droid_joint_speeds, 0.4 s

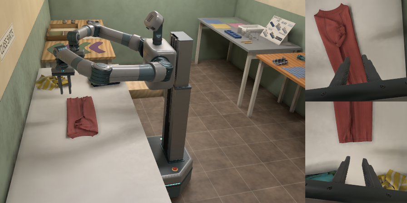R joints 102 35 -90 102 101 -95 -14, 598 -165 976, 0 0 -100, 99 -17 0, 38. L joints 102 27 -91 85 100 -96 -36, 666 135 977, -1 1 -100, 100 -8 -1, 38. Torso joints 609. Base. Camera 555 1784 1805, -23 -84 -49, -97 24 4

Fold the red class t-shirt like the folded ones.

[-0.02, 0.03, -0.02, 0.15, -0.01, 0.05, 0.47, 0.71, -0.05, -0.13, 0.02, -0.08, -0.04, 0.01, -0.36, 0.70, 0.000, 0.000, 0.000, 0.000]
